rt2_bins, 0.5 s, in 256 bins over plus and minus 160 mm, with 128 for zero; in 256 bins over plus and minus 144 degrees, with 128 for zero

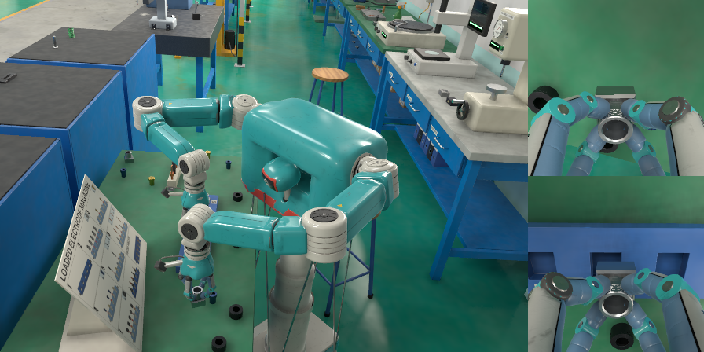R 335 -145 87, -1 0 -100, -100 -6 1, 18, tips 0 -15 121, 15 0 122, 0 17 122, -17 0 122. L 506 110 103, 1 -1 -100, 41 -91 1, 18, tips 0 15 122, 16 0 122, 0 -17 122, -16 0 122. Base. Camera 970 796 936, -60 -62 -51, -74 67 7

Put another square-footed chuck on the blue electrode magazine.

0 129 131 122 128 128 128 249 128 128 128 128 128 128 128 128 128 128 128 128 128 128 128 128 128 128 247 128 128 128 128 128 128 128 128 128 128 128 128 128 128 128
